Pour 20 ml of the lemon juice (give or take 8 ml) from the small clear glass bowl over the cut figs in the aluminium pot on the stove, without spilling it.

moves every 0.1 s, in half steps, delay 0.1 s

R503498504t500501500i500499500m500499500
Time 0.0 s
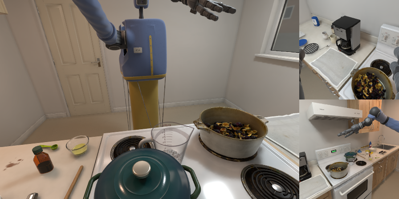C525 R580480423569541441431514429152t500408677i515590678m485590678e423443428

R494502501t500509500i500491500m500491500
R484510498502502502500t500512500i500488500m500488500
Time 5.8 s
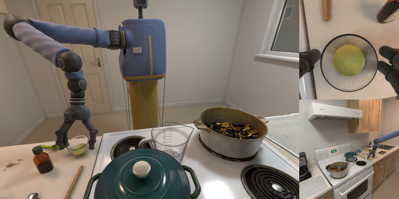C525 R418607368497592462400499508102t500438677i515563678m485563678e335484451

Rt500501500i500496500m500496500
Rt500502500i500496500m500496500
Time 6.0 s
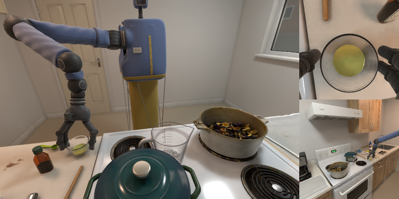C525 R418607368497592462400500508100t500438677i515560678m485560678e335484451

Rt500503500i500496500m500496500
R502496502t500503500i500496500m500496500
Rt500503500i500495500m500495500
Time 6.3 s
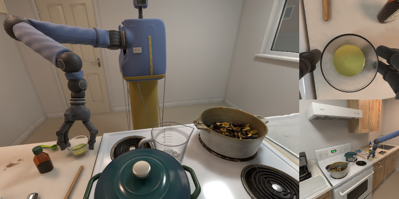C525 R418607368497592462400500508094t500440677i515557678m485557678e335484451

Rt500503500i500495500m500495500
Rt500503500i500495500m500495500
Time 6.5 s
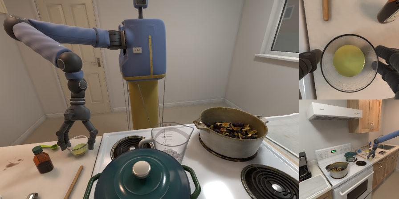C525 R418607368497592462400500508090t500442677i515554678m485554678e335484451

Rt500503500i500495500m500495500
Rt500503500i500495500m500495500
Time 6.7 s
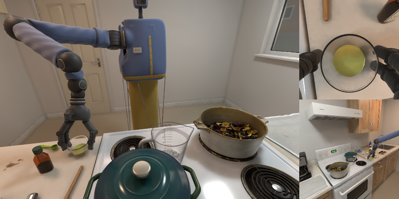C525 R418607368497592462400500508085t500444677i515551678m485551678e335484451

Rt500504500i500495500m500495500
Rt500505500i500495500m500495500
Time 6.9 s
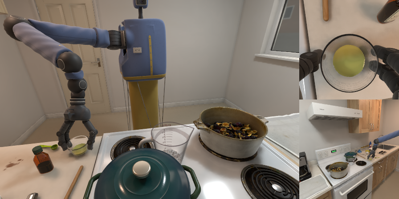C525 R418607368497592462400500508081t500445677i515548678m485549678e335484451

Rt500505500i500495500m500495500
Rt500499500i500495500m500500499
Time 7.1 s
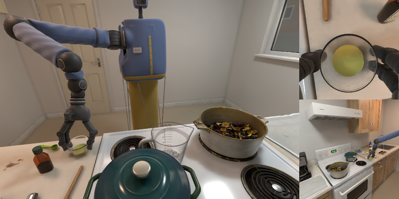C525 R418607368497592462400500508076t500447677i515546678m485547678e335484451

Rt500504499i500497499m500497499
Rt500511499i500493499m500492499
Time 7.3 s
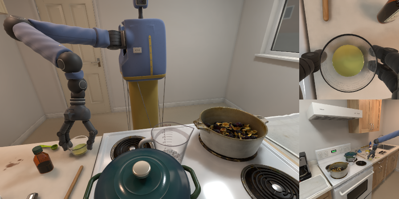C525 R418607368497592462400500508077t500447677i515545678m485547678e335484451

Rt500519498i500488498m500487499
R502494502t500519498i500486498m500485498
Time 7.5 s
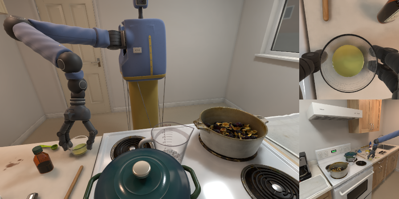C525 R418607368497592462400500508074t500449676i515545678m485546678e335484451

R502486502t500519498i500484498m500483498
R502474502
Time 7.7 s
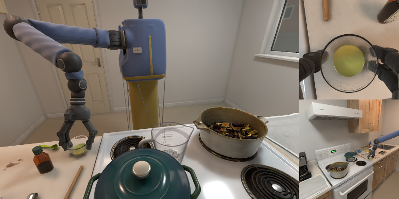C525 R418607368497592462400500508072t500451676i515545678m485546678e335484451

R503456504
R505438503i500484497
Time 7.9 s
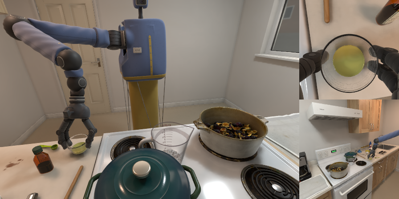C525 R418604368497592461400500508072t500451676i515545678m485546678e334483451

R525426506e510468499
R554420508500498500500e528458486
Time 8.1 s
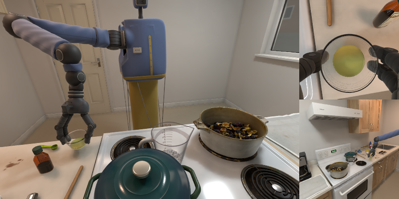C525 R419597368497592461400500508072t500451676i515545678m485546678e334481453

R578430511500496502500e544460471
R593442511500496502500e553464464
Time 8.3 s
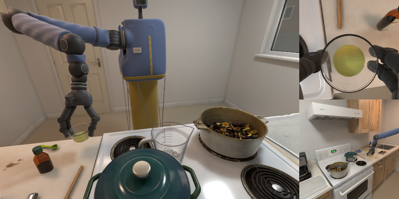C525 R426588369497592461400500506072t500451676i515545678m485546678e337476451

R599452512502494500500e561468461
R599456514502492500500e561472463
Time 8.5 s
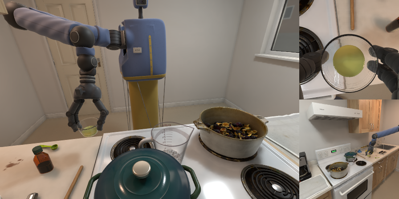C525 R436583370498592461400500505072t500451676i515545678m485546678e343471447

R599458516500490500500e563474464
R599458516500488500500e566476466
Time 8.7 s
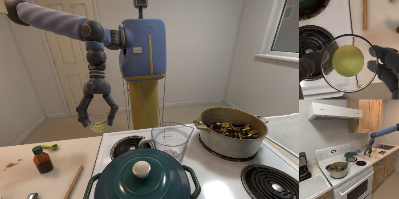C525 R447579372499592462400499501072t500451676i515545678m485546678e350467443

R603460513500488500500e570474467
R603464513500488500500
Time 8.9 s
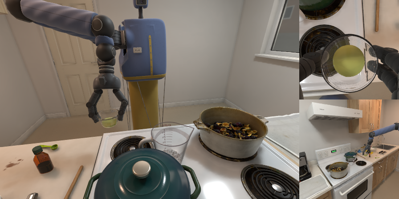C525 R458574373501592462400499497072t500451676i515545678m485546678e358464439

R603466515500488500500
R603468515502486500500
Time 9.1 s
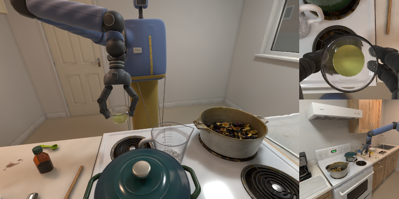C525 R470571374502592462400499492072t500451676i515545678m485546678e367461436

R603472513500486500500
R603474513500486500500e577486474
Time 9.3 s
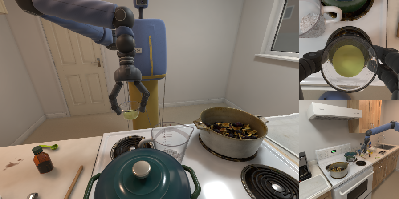C525 R481568376504593462401499487072t500451676i515545678m485546678e375459432

R605476515500486500500e580482478
R605478515498486500500
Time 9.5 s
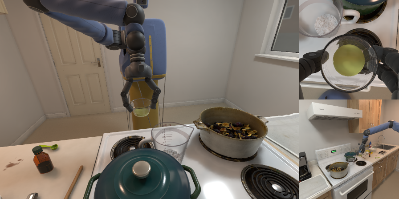C525 R492565377506593463402499482072t500451676i515545678m485546678e384456430

R608482516498486500500
R605486515500486500500
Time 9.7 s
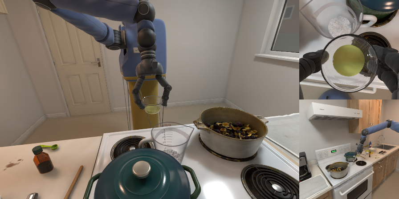C525 R504563379507592462403498476072t500451676i515545678m485546678e394454427

R607488514500486500500e581500484
R605494515498488500500e583500488
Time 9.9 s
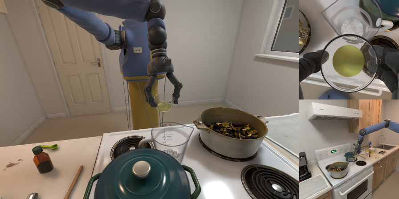C525 R516562380509593463404498471072t500451676i515545678m485546678e403454425

R605496515498488498500e585504489
R605498515500488498500e583508490
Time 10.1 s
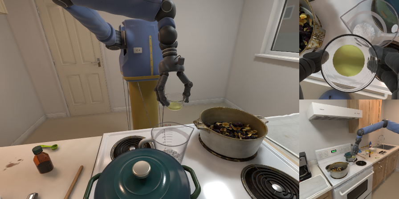C525 R528562382510592463406497467072t500451676i515545678m485546678e414453424

R607502514508490499500
R607506512518492499500
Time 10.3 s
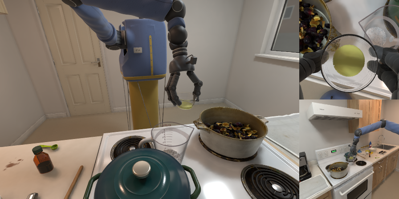C525 R540563383512593465407498463072t500451676i515545678m485546678e423453423

R602508509528494500500
R598510508532496499500
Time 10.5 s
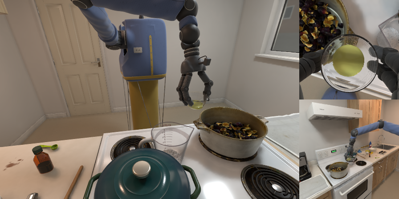C525 R552564385513596474408501460072t500451676i515545678m485546678e434455422

R598512510534496499500e606534503
R597514512535498501500e620514517
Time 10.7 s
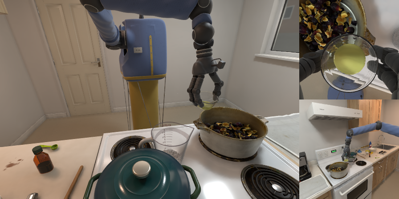C525 R562566386513598487409507460072t500451676i515545678m485546678e445459422

R591510511526500500500e614512521
R578508509516500500500
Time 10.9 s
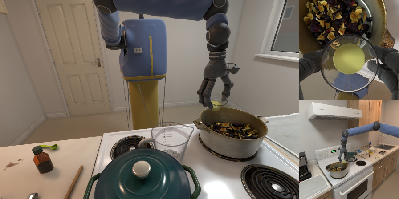C525 R573567387512599500409511460072t500451676i515545678m485546678e458461424

R552508507
R531502504
